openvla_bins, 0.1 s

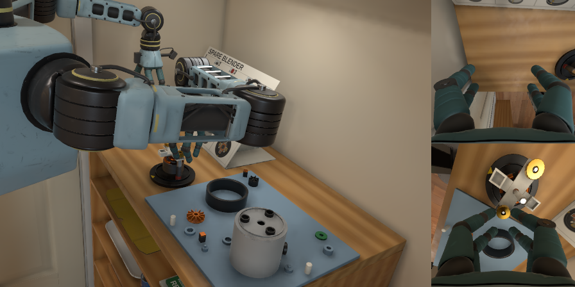R -76 25 1022, -10 90 43, 41 -36 84, 23, tips 18 -19 131, 19 20 131, -19 18 131, -19 -17 131. L -213 -169 1244, -10 90 43, 52 42 -75, 91, tips 18 53 131, 19 -54 131, -19 -53 131, -19 53 131. Base. Camera 577, 10 -89 -44

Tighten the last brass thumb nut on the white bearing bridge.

128 128 128 129 121 125 50 128 128 128 128 128 128 128 128 128 128 128 128 128 128 128 128 128 128 208 128 128 128 128 128 128 128 128 128 128 128 128 128 128 128
